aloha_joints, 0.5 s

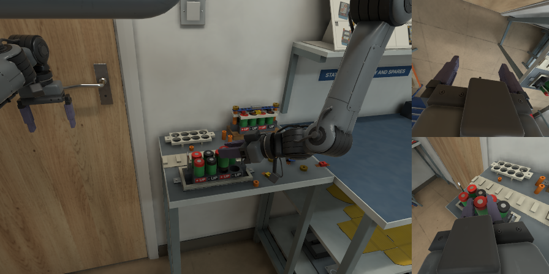R joints 24 71 -120 95 59 18 53, 244 -329 113, 69 60 -41, 66 -75 0, 31. L joints 1 -2 -13 106 -5 -107 18, 418 146 174, 0 0 -100, 0 -100 0, 94. Torso joints 583. Base. Camera -325 -77 507, 83 -27 -49, -30 -95 2
[0.011, -0.027, -0.225, 1.849, -0.084, -1.866, 0.306, 1.00, 0.411, 1.235, -2.101, 1.662, 1.025, 0.318, 0.931, 0.33, 0.583, 0.000, 0.000, 0.000]

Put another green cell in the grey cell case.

[0.011, -0.027, -0.226, 1.849, -0.084, -1.866, 0.306, 1.00, 0.357, 1.154, -2.070, 1.540, 1.061, 0.322, 0.981, 0.00, 0.583, 0.000, 0.000, 0.000]
